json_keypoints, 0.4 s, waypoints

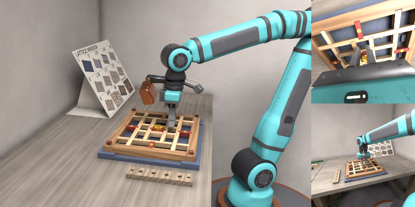R 396 118 868, 0 0 -100, 11 99 0, 18. Camera 398 1089 1264, 5 -95 -32, -100 -7 4
{"arm": {"points": [395.2, 118.5, 988.1, 393.6, 99.3, 868.2, 397.7, 137.1, 868.1]}}

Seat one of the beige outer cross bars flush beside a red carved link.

{"arm": {"points": [372.7, 120.6, 977.0, 371.8, 110.6, 857.1, 374.0, 130.4, 857.0]}}
